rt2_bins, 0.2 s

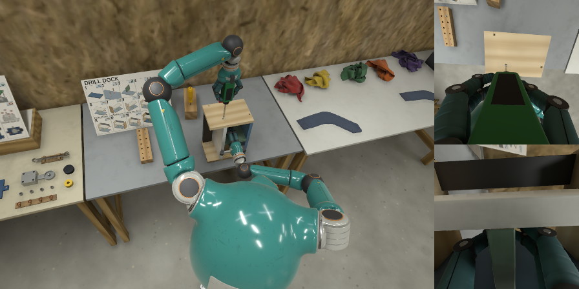R 491 188 147, 85 53 0, 0 1 100, 9, tips 0 -14 145, 12 12 146, -12 12 146. L 441 214 435, 1 0 -100, 54 -84 1, 35, tips 0 26 145, 12 -26 146, -12 -26 146. Base. Camera -379 83 1235, 58 10 -81, 27 -96 7

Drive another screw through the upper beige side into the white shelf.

0 128 128 128 128 128 128 255 128 128 128 128 128 128 128 128 128 128 128 126 128 128 128 215 128 128 128 128 128 128 128 128 128 128 128 128
